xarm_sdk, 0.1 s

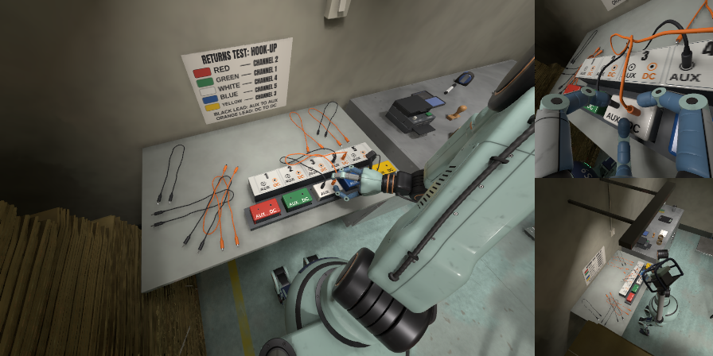R 285 -144 955, 61 64 -47, -1 -59 -81, 40, tips 0 -29 133, 24 14 133, -24 14 133. Base. Camera 39 189 1503, 51 -17 -85, -31 -95 0
arm.set_servo_cartesian([285.4, -144.2, 954.7, -120.4, -20.4, -32.1])
arm.set_gripper_position(241)
arm.move_thumb(0.0, -29.0, 133.2)
arm.move_index(24.4, 14.0, 132.6)
arm.move_middle(-23.7, 13.9, 133.0)
base.move(0.0, 0.0, 0.0)

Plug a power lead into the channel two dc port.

arm.set_servo_cartesian([282.3, -147.4, 960.7, -120.4, -20.4, -32.1])
arm.set_gripper_position(240)
arm.move_thumb(0.0, -27.8, 133.2)
arm.move_index(24.3, 13.9, 132.2)
arm.move_middle(-24.0, 14.2, 132.9)
base.move(0.0, -0.2, 0.0)
